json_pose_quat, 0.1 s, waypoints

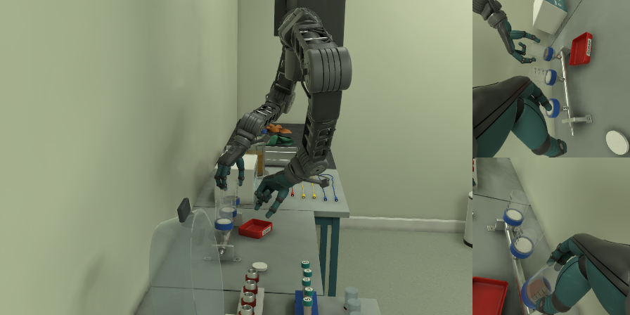R 259 22 168, -2 1 -100, 71 71 -1, 57, tips 15 11 125, 24 83 126, 6 83 126, -10 40 66. L 135 292 174, 49 29 -82, -50 86 1, 38, tips 15 -11 125, 15 -83 126, 6 -44 74, -10 -40 66. Base. Camera 61 1831 718, 10 -97 -24, -99 -10 1
{"right": {"position": [0.259, 0.022, 0.168], "rotation": [0.010, -0.384, -0.923, 0.001], "gripper": 0.057, "thumb": [0.015, 0.011, 0.125], "index": [0.024, 0.083, 0.126], "middle": [0.006, 0.083, 0.126], "ring": [-0.010, 0.040, 0.066]}, "left": {"position": [0.135, 0.292, 0.174], "rotation": [0.288, -0.248, 0.921, 0.082], "gripper": 0.038, "thumb": [0.015, -0.011, 0.125], "index": [0.015, -0.083, 0.126], "middle": [0.006, -0.044, 0.074], "ring": [-0.010, -0.040, 0.066]}, "base": [0.000, 0.000, 0.000]}

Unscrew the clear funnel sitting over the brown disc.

{"right": {"position": [0.259, 0.022, 0.167], "rotation": [0.002, -0.578, -0.816, 0.003], "gripper": 0.058, "thumb": [0.016, 0.010, 0.125], "index": [0.024, 0.082, 0.126], "middle": [0.006, 0.082, 0.126], "ring": [-0.010, 0.040, 0.064]}, "left": {"rotation": [0.289, -0.251, 0.921, 0.080], "thumb": [0.015, -0.010, 0.125], "index": [0.015, -0.083, 0.125], "ring": [-0.010, -0.040, 0.067]}}
